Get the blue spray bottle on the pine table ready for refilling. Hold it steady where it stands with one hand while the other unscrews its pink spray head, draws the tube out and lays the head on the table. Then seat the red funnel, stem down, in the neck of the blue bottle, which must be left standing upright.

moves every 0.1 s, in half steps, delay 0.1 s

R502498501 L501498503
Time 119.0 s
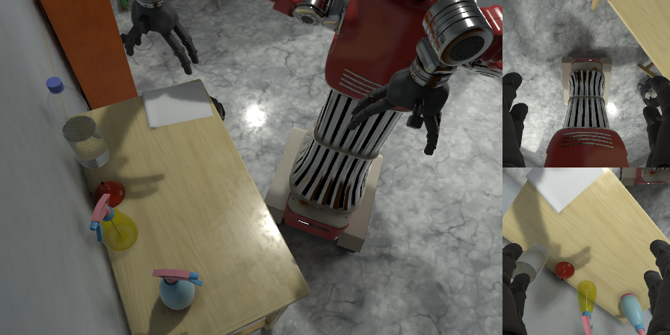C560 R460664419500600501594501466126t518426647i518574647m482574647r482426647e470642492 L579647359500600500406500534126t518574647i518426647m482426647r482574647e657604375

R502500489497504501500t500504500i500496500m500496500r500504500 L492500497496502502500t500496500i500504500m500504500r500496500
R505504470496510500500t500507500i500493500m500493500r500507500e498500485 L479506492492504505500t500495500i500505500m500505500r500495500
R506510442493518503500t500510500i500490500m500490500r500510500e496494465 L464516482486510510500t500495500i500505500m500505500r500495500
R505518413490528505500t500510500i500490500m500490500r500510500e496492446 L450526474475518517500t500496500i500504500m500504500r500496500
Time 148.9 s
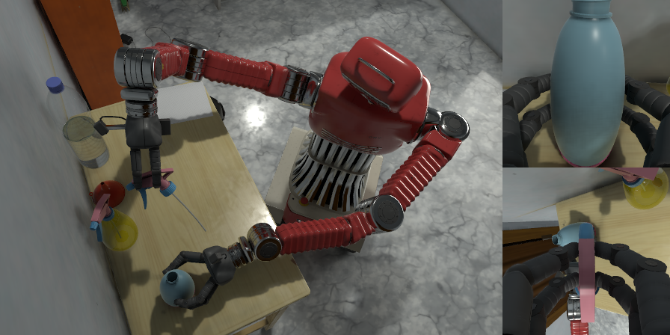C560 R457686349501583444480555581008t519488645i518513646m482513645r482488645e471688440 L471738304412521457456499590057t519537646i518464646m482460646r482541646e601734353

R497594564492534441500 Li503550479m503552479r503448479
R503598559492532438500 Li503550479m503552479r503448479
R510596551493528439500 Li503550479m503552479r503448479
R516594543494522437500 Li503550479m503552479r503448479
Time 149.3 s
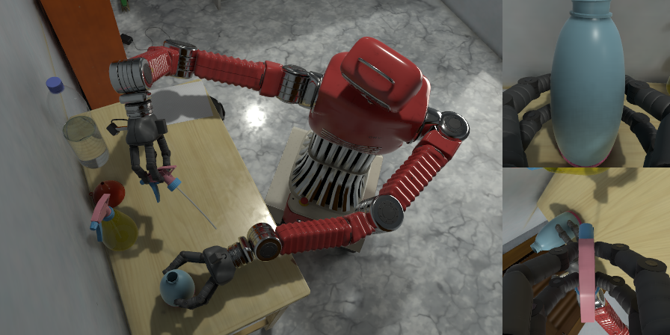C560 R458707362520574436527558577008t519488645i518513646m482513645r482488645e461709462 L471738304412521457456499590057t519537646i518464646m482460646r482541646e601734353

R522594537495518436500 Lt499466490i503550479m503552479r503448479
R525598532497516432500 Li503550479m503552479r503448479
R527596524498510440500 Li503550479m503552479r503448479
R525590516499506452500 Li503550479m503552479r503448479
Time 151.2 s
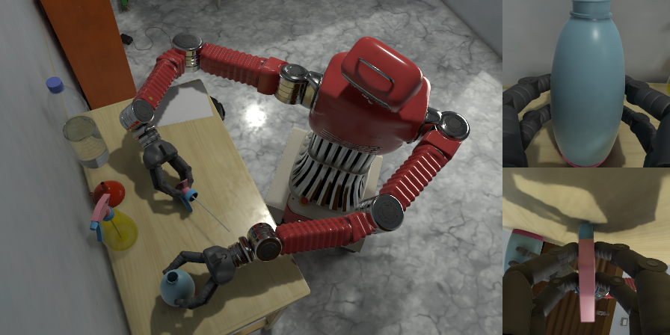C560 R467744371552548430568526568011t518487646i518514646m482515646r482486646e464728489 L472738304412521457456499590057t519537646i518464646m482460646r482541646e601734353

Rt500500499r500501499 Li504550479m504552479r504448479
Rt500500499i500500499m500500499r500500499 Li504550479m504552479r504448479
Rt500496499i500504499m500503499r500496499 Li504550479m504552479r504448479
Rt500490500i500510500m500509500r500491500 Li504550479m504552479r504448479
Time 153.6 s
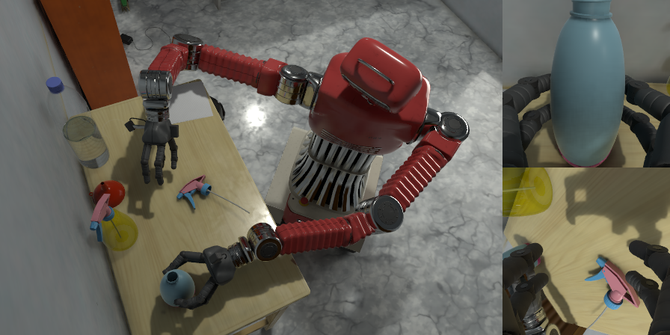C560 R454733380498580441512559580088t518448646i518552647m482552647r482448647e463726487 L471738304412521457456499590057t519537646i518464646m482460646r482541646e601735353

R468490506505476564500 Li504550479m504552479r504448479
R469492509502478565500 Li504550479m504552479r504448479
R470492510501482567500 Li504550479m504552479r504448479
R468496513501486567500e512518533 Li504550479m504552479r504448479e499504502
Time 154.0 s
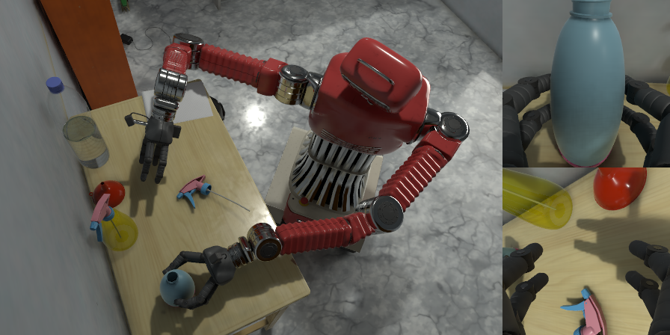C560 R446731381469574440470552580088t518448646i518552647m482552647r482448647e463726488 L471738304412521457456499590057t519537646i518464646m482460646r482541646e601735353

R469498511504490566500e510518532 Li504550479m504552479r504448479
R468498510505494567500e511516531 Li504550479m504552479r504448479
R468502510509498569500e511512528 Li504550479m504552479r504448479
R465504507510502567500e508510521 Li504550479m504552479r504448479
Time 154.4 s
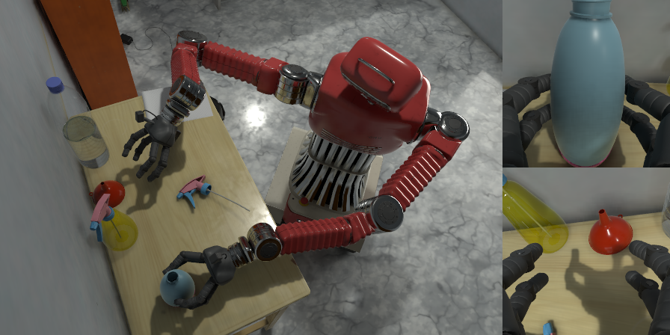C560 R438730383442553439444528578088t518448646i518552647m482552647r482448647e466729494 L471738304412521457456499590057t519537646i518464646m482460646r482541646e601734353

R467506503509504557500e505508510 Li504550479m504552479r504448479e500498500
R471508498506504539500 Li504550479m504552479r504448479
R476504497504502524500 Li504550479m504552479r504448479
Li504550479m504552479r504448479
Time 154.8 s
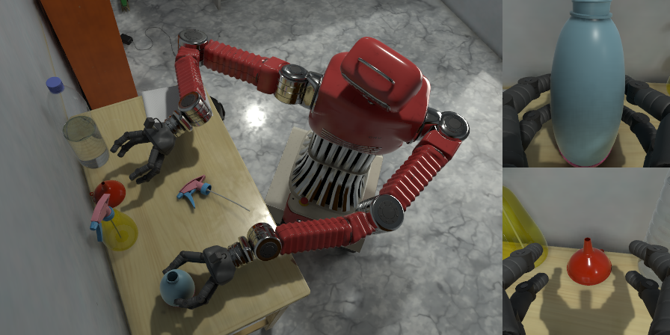C560 R431731383424532443440501580088t518448646i518552647m482552647r482448647e467731497 L471738304412521457456499590057t519537646i518464646m482460646r482541646e601734353

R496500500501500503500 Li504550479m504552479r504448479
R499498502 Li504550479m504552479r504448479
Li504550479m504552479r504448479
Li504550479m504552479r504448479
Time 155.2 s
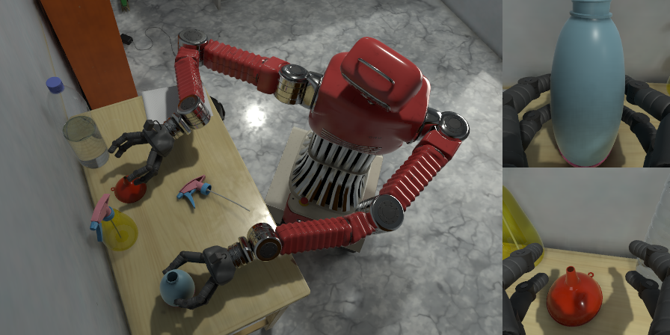C560 R430732383424530443440499580088t518448646i518552647m482552647r482448647e467731497 L471738304412521457456499590057t519537646i518464646m482460646r482541646e601734353

Li504550479m504552479r504448479
Li504550479m504552479r504448479
Li504550479m504552479r504448479
Li505550479m505552479r505448479
Li505550479m505552479r505448479
R500500500 Li505550479m505552479r505448479
R501508494499490502500 Li505550479m505552479r505448479
R503518488496476502500 Li505550479m505552479r505448479
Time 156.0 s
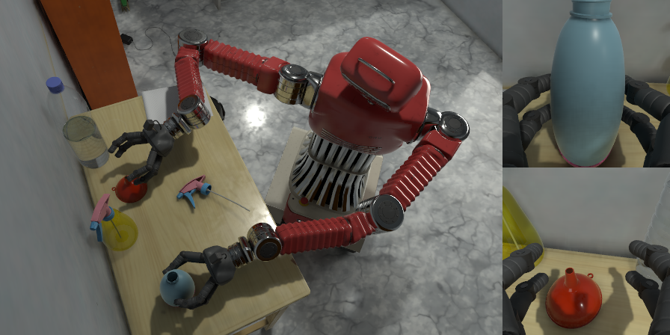C560 R431732383424530442439499579088t518448646i518552647m482552647r482448647e467731497 L471738304412521457456499590057t519537646i518464646m482460646r482541646e601734353

R503532488496468502500 Li505550479m505552479r505448479
R504544486496466502500 Li505550479m505552479r505448479
R505546489497476501500 Li505550479m505552479r505448479
R503540492t500505500i500499500m500499500r500502500 Li505550479m505552479r505448479
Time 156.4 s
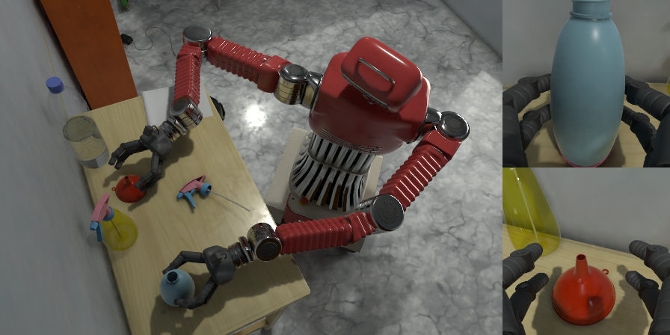C560 R432740379438527426424500564088t518448646i518552647m482552647r482448647e470732504 L471738304412521457456499590057t519537646i518464646m482460646r482541646e601734353

R500532496t500508500i500496500m500496500r500505500 Li505550479m505552479r505448479
R501522498t500511500i500493500m500492500r500508500 Li505550479m505552479r505448479
R500510500t500509500i500490500m500489500r500511500 Li505550479m505552479r505448479
R500504500t500506500i500489500m500488500r500512500 Li505550479m505552479r505448479
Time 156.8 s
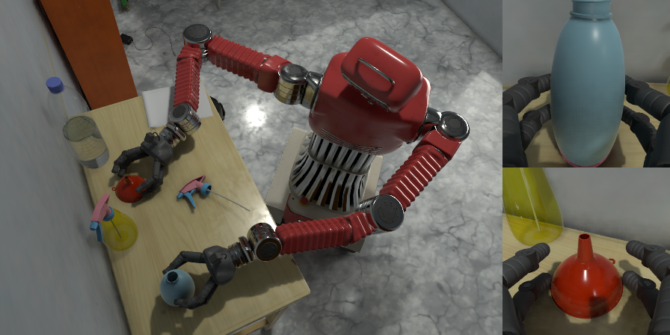C560 R432746378440527425422501563074t518457646i518548647m482547647r482454646e471733505 L471738304412521457456499590057t519537646i518464646m482460646r482541646e601734353

Rt500503500i500489500m500501500r500500501 Li505550479m505552479r505448479
Rt500504500i500488500m500501500r500499500 Li505550479m505552479r505448479
Rt500507500i500488500 Li505550479m505552479r505448479
Rt500505500i500495500 Li505550479m505552479r505448479
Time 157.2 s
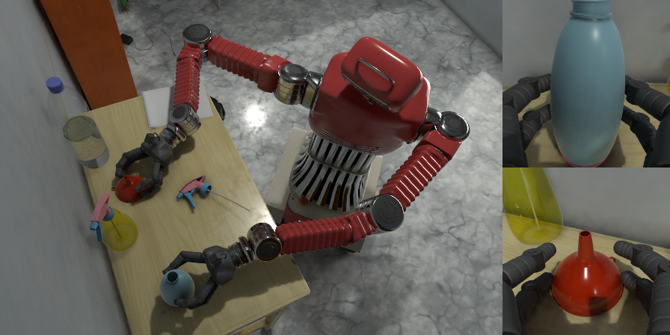C560 R432747378440527425422501563055t518463646i518534647m482547647r482455647e471733505 L471738304412521457456499590057t519537646i518464646m482460646r482541646e601734353

Rt500505500i500495500 Li505550479m505552479r505448479
R500500500t500505500i500494500 Li505550479m505552479r505448479
Li505550479m505552479r505448479
Rt500505500i500494500 Li505550479m505552479r505448479
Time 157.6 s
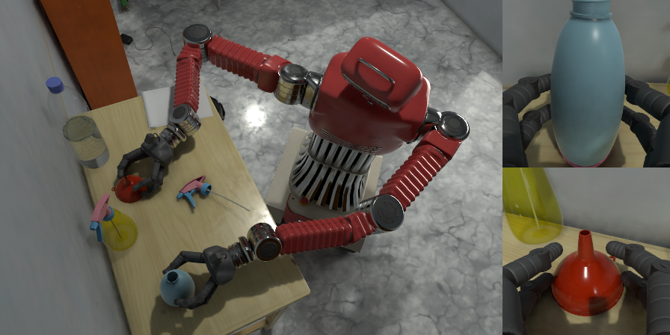C560 R432747378440527425422501563041t518470646i518527647m482547647r482454647e471733505 L471738304412521457456499590057t519537646i518464646m482460646r482541646e601734353

Rt500505500i500494500 Li505550479m505552479r505448479
Rt500505500i500494500 Li505550479m505552479r505448479
Rt500505500i500494500 Li505550479m505552479r505448479
Rt500505500i500494500 Li505550479m505552479r505448479
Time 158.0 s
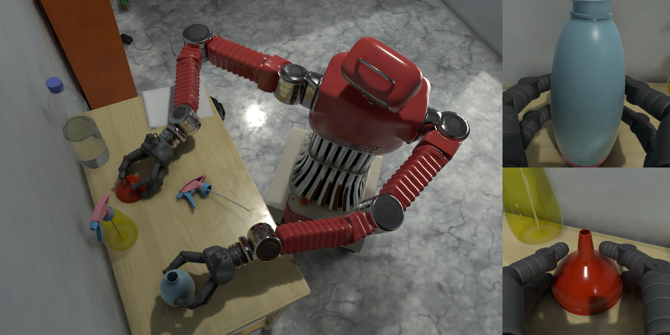C560 R432747378440527425422501563028t518476646i518520647m482547647r482454647e471733505 L471738304412521457456499590057t519537646i518464646m482460646r482541646e601734353

Rt500505500i500494500 Li505550479m505552479r505448479
Rt500505500i500494500 Li505550479m505552479r505448479
Rt500505500i500494500 Li505550479m505552479r505448479
Rt500505500i500499499 Li505550479m505552479r505448479
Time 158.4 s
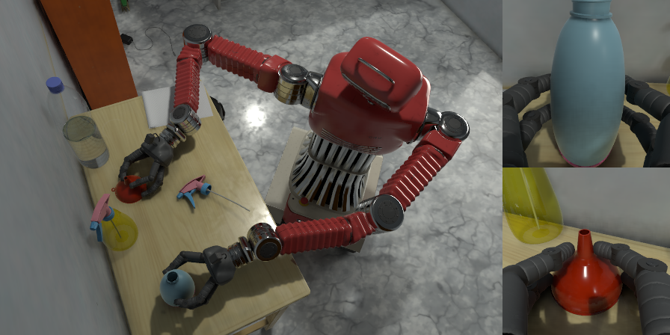C560 R432747378440527425422501563016t518482646i518514647m482547647r482454647e471733505 L471738304412521457456499590057t519537646i518464646m482460646r482541646e601734353

Rt500505500 Li505550479m505552479r505448479
Rt500502499i500493497m500496500r500505500 Li505550479m505552479r505448479
Rt500505497i500485494m500488499r500512499 Li505550479m505552479r505448479
Rt500509495i500479491m500481498r500518498 Li505550479m505552479r505448479
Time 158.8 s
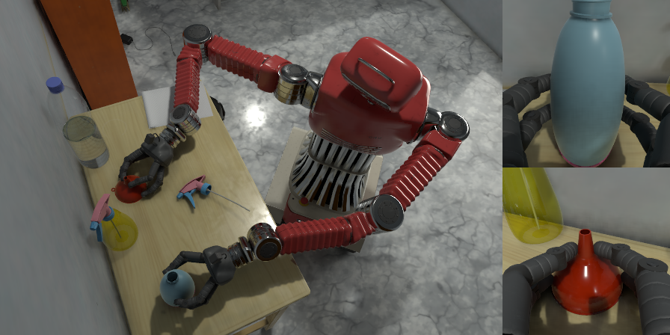C560 R432747378440527425422501563013t518485647i518514647m482546647r482455647e471733505 L471738304412521457456499590057t519537646i518464646m482460646r482541646e601734353

Rt500510496i500480492r500519499 Li505550479m505552479r505448479
Rr500518498 Li505550479m505552479r505448479
R502496501m500485499 Li505550479m505552479r505448479
R510482506t500510496i500482492 Li505550479m505552479r505448479
R522462509498498499500e505510508 Li505550479m505552479r505448479
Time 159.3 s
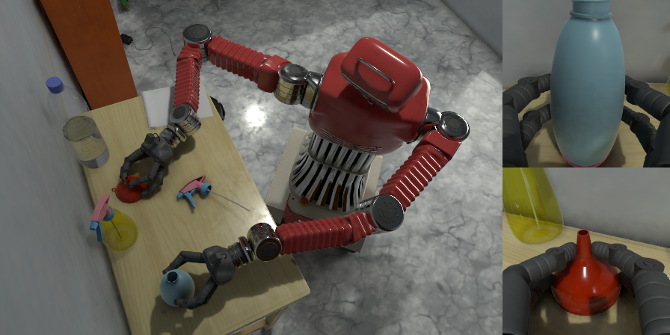C560 R432747378440527425422501563011t518485646i518512647m482543646r482456646e471733505 L471738304412521457456499590057t519537646i518464646m482460646r482541646e601734353

R537442502486488489500 Li505550479m505552479r505448479
R549428490471476475500 Li505550479m505552479r505448479
R549430481463470461500 Li505550479m505552479r505448479
R547436473462468455500 Li505550479m505552479r505448479
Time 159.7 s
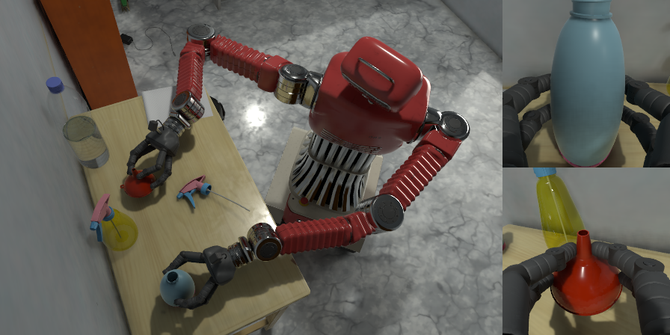C560 R440736378449524418418514555011t518485646i518512647m482543647r482456646e473734508 L471738304412521457456499590057t519537646i518464646m482460646r482541646e601734353

R542442467465468450500 Li505550479m505552479r505448479
R539446463469468448500 Li505550479m505552479r505448479
R535452463473470448500e486490477 Li505550479m505552479r505448479
R531458465480472450500e484498473 Li505550479m505552479r505448479
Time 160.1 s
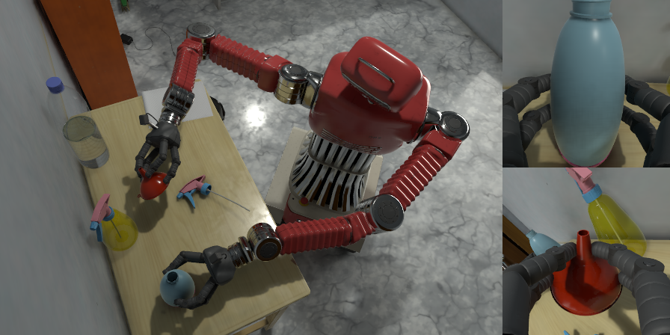C560 R451722370481514403423559524011t518485646i518512647m482543647r482456646e473733507 L471738304412521457456499590057t519537646i518464646m482460646r482541646e601734353

R527460465484474450500e481500467 Li505550479m505552479r505448479
R527462460486474447500e478498460 Li505550479m505552479r505448479
R526464458488474443500 Li505550479m505552479r505448479
R526466455492474441500 Li505550479m505552479r505448479
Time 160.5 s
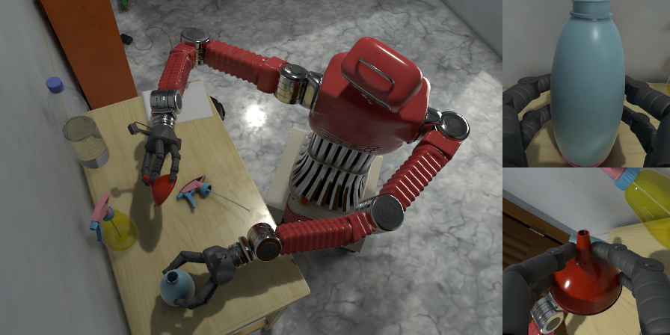C560 R458714362503506400449586504011t518485646i518512647m482543647r482456646e468732500 L471738304412521457456499590057t519537646i518464646m482460646r482541646e601734353

R525464452495472436500 Li505550479m505552479r505448479
R525466449499474433500 Li505550479m505552479r505448479
R523468448501476434500 Li505550479m505552479r505448479
R523472448504476437500 Li506550479m505552479r505448479
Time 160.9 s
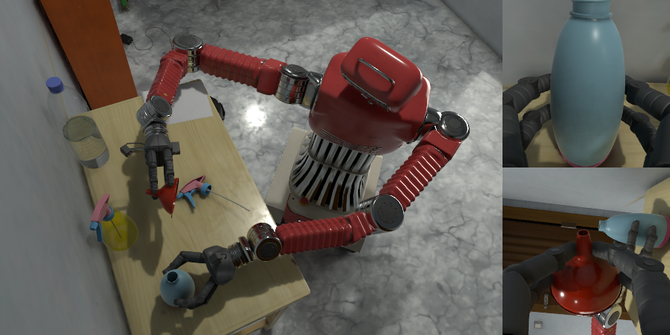C560 R463707351523498403493600496011t518485646i518512647m482543647r482456646e463729489 L471738304412521457456499590057t519537646i518464646m482460646r482541646e601734353

R520472446507478436500i500483493 Lt498466489i506550479m506552478r506448478
R519474443511478434500 Li506550479m506552479r506448479
R516478444513480435500 Li506550479m506552479r506448479
R512480444513482435500e490476440 Li506550479m506552479r506448479
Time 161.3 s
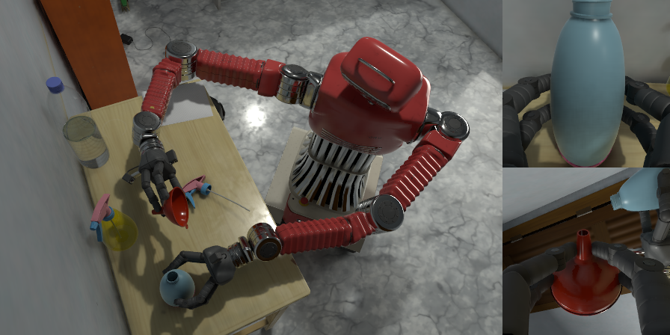C560 R468701339536490407540591506011t518485646i518512647m482543647r482456646e460724475 L471738304412521457456499590057t518537646i518464646m482460646r482541646e601734353

R511482441514484436500 Li506550479m506552479r506448479
R510482438515486434500 Li506550479m505552479r505448479
R508490439517488435500 Li505550479m505552479r505448479
R505494439517488435500 Li505550479m505552479r505448479
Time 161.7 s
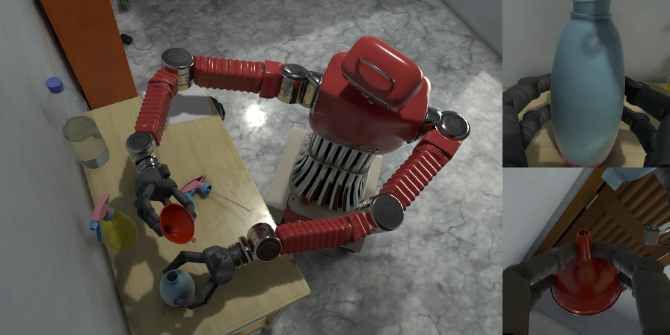C560 R470698328540483410573565520011t518485646i518512647m482543647r482456646e459719462 L471738304412521457456499590057t518537646i518464646m482460646r482541646e601734353

R504496437517490435500 Li505550479m505552479r505448479
R503502436517492435500 Li505550479m505552479r505449479
R500510439514494443500e507504448 Li505550479m505552479r505449479
R497520451509498459500e506508457 Li505550479m505552479r505449479
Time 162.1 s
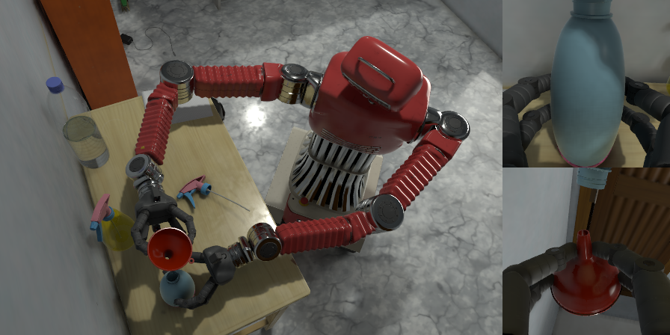C560 R471698312536475410593515534011t518485646i518512647m482543647r482456646e460719448 L471738304412521457456499590057t517537646i518464646m482460646r482541646e601733353

R499518468505500477500 Li505550479m505552479r505449479
R499508487 L501504498i505550479m505552478r505449479
Li505550479m505552478r505449479
Li505550479m505552478r505449479
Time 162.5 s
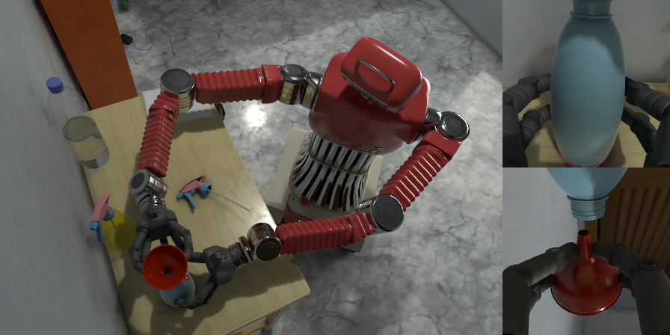C560 R471701306533473410594500534011t518485646i518512647m482543647r482456646e461720441 L471738304412521457456499590057t517537646i518464646m482460646r482541645e601734353

Li505550479m505552478r505449479
R502502501498500499500 Li505550479m505552478r505449479
R505512503497500498500 Li505550479m505552478r505449479
R505520503497500498500 Li505550479m505552478r505449479
R503522502 Li505550479m505552478r505449479
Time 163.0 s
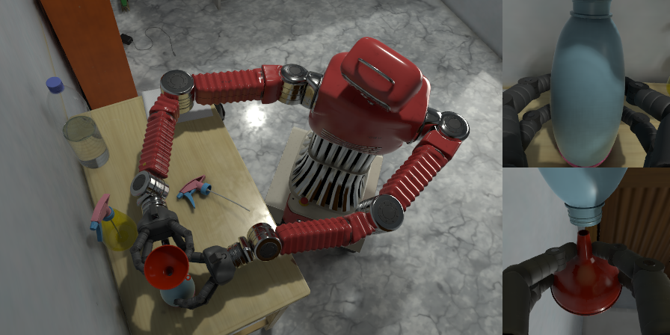C560 R472703307533472410594499534011t518485646i518512647m482543647r482456646e461722442 L471738304412521457456499590057t517537646i518464646m482460646r482541645e601734353

R502520501497500501500 Li505550479m505552478r505449479
R502516501 Li505550479m505552478r505449479
R500514500500500500500t500506498i500490496m500492499r500510499 Lt500466489i505550479m505552478r505449479
Rt500501500i500498500m500499500r500502500 Li505550479m505552478r505449479
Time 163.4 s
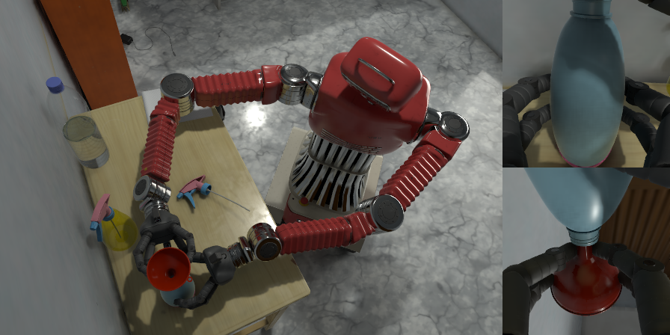C560 R472708307533470410594500534011t518485646i518512647m482543647r482456646e461725442 L471738304412521457456499590057t517537646i518464646m482460646r482541645e601734353

R499502502t500499500i500501500m500501500r500499500 Li505550479m505552478r505449479
Li505550479m505552478r505449479
Rt500499499i500500499m500501500r500499500 Li505550479m505552478r505449479
Ri500501499 Li505550479m505552478r505449479
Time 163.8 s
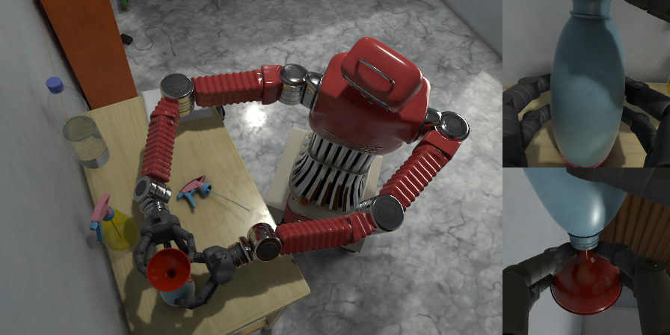C560 R472708307533471410594500534015t518483646i518514647m482545647r482454646e460726442 L471738304412521457456499590057t518537646i518464646m482460646r482541645e601734353

Rt500496500i500504500m500504500r500496500 Li505550479m504552478r505449479
Rt500489501i500511500m500507500r500492500 Li504550479m504552478r504449479
Rt500482501i500516500m500510500r500490500 Li504550479m504552478r504449479
R500500500t500480501i500520500m500511500r500490500 Lt500468490i503548481m503550480r503451481
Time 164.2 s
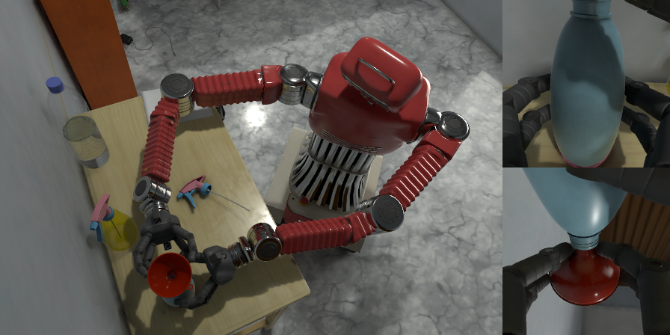C560 R472708307533471410594500534028t518476646i518520647m482549647r482449646e460726442 L471738304412521457456499590057t518537646i518464646m482460646r482541645e601734353

R500502500t500483500i500522500m500511500r500490500 Lt500484497i502525495m502526495r502474495
R502502501t500488500i500517500m500509500r500492500 Lt499500500i500500501m500500501r500500501
R497500512m500505500 Lt500501500
R490498527m500501500r500499500 Li500500499m500500499r500499500
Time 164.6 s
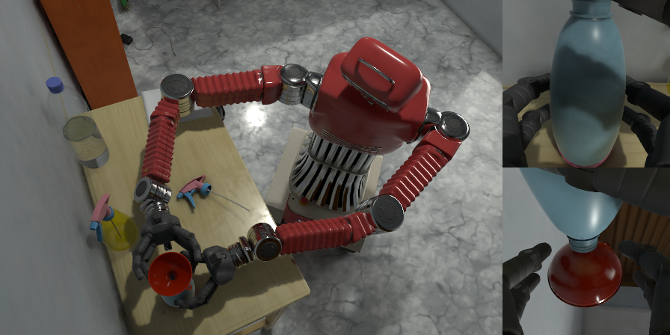C560 R472709307533471410594500534071t518456647i518543647m482562647r482438647e460726442 L472738304412521457456499590062t518539646i518462647m482458646r482543646e601734353

R485492543m500498500r500501500 Lt500499500m500501500r500499500
R480484554m500497500r500502500 Lt500499500i500501500m500501500r500499500
R478478562503500502500m500497500r500503500 Lt500504500i500497500m500498500r500502500
R479472564508500503500m500497500r500503500 Lt500508500i500491500m500494500r500506500
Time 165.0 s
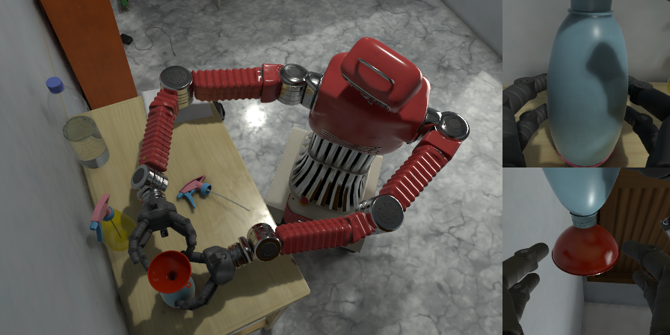C560 R468707317532471410594500534075t518454647i518545647m482560647r482438647e459726450 L471738304412520457456500590067t518542646i518459646m482455646r482546646e601734353

R478464566512500503500m500497500r500503500 L512498503t500512500i500487500m500490500r500510501
R476458572516498505500m500497500r500503500 L528490513t500513500i500486500m500487500r500514500
R479462564515498507500m500497500r500503500 L546484521t500510500i500488500m500488500r500511500
R484474549510500504500m500497500r500503500 L557482529t500509500i500490500m500490500r500510500
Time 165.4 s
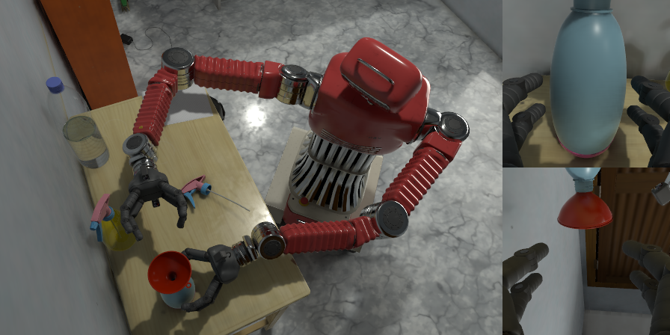C560 R463700331534480408594500534075t518454647i518545647m482557647r482442646e459721464 L475738306412521457456500590094t518555646i518446646m482444646r482558647e605736350

R489486529m500497500r500503500 L566478530t500507500i500492500m500493500
R496492514m500497500r500503500 L567472532m500497500r500503500
Rm500497500r500504500 L569464533
Rm500497500 L572454536r500499500
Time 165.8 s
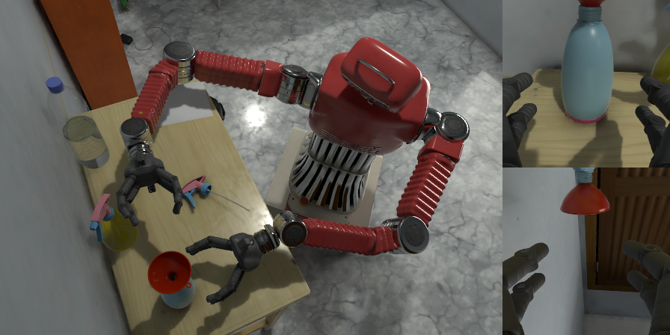C560 R461698336533484407594500534075t518454647i518545647m482554647r482445646e460720470 L489733312412521457456500590111t518563647i518437646m482436647r482565646e619740341

Rm500497500r500503500 L563456532
R502496501m500497500r500503500 L545466523
Rm500497500r500503500 L525480513
Rm500496500r500504500
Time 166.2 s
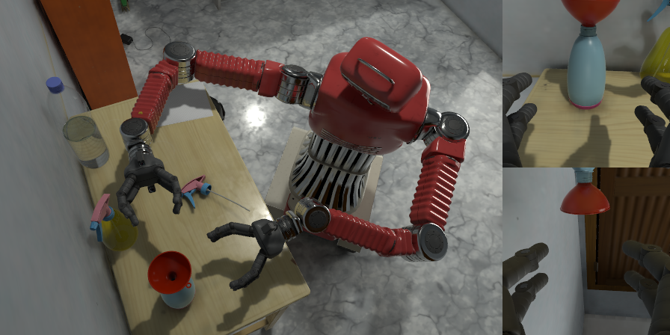C560 R461698336534484407594499534075t518454647i518545647m482551647r482448646e460720470 L501726318412520457456500590112t518564646i518436646m482436647r482564646e629740336

L501496503
Rm500497500r500503500
Rr500503500
hold
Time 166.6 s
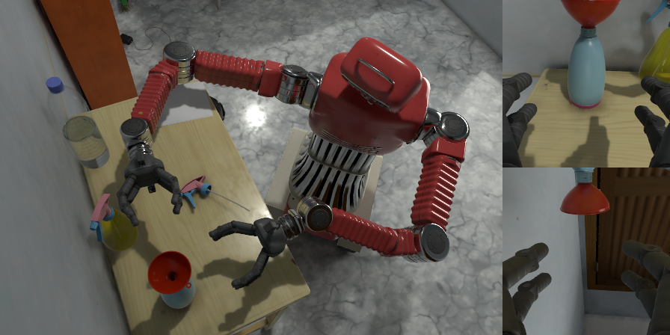C560 R461698336534484407594500534075t518454647i518545647m482547647r482452646e460720470 L501725318412521457456500590112t518564646i518436646m482436647r482564646e630739336

hold
R501496503 L499498502
hold
hold
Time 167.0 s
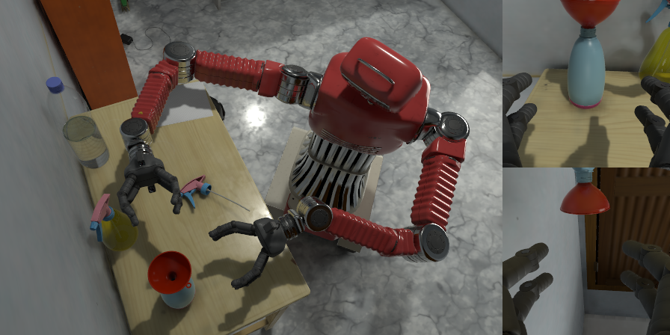C560 R461698336534484407594500534075t518454647i518545647m482547647r482454646e460720470 L501726318412521457456500590112t518564646i518436646m482436647r482564646e630739336

R502496501
hold
hold
hold
hold
hold
hold
hold
hold
hold
hold
R501496503
done
